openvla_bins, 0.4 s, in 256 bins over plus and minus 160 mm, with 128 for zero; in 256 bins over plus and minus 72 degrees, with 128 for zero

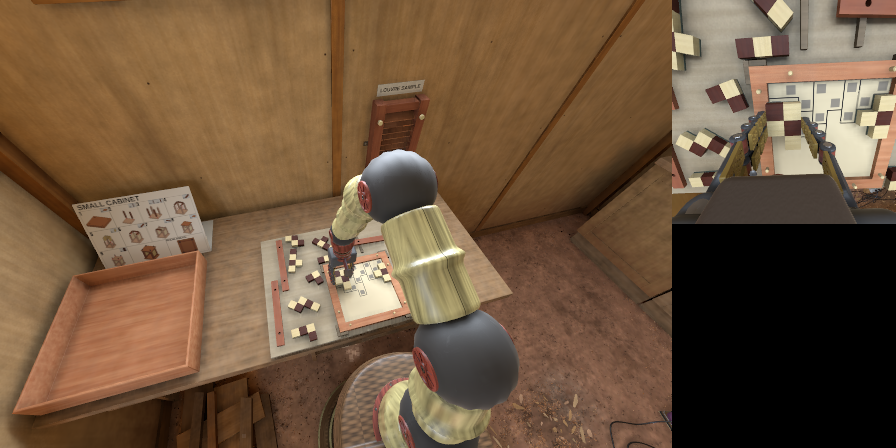R 21 201 984, 0 63 77, 97 -20 16, 54. Base. Camera 965, 0 -63 -77

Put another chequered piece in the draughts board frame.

128 128 129 128 128 128 87 128 128 128
